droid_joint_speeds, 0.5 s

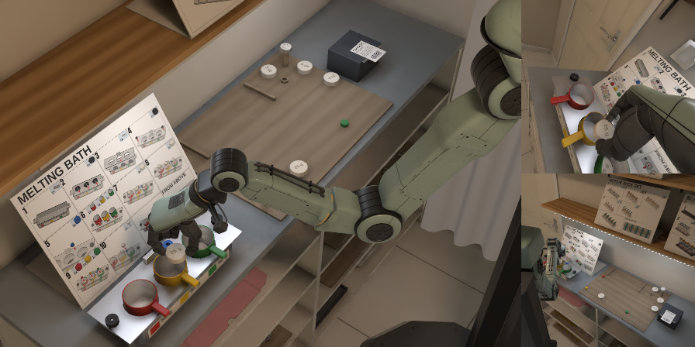R joints -6 24 99 -4 -87 5, 706 74 119, -1 0 -100, 100 0 -1, 24, tips 20 26 149, 20 84 150, 8 53 80, -14 50 71. Torso joints 704. Base. Camera 479 1081 1422, 3 -69 -72, -100 -4 0

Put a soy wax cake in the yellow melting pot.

[-0.04, 0.04, -0.11, -0.03, 0.06, 0.04, 0.93, 0.000, 0.000, 0.000, 0.000, 0.000, 0.000, 0.000, 0.000, 0.000, 0.000, 0.000, 0.000, 0.000, 0.000, 0.000, 0.000]
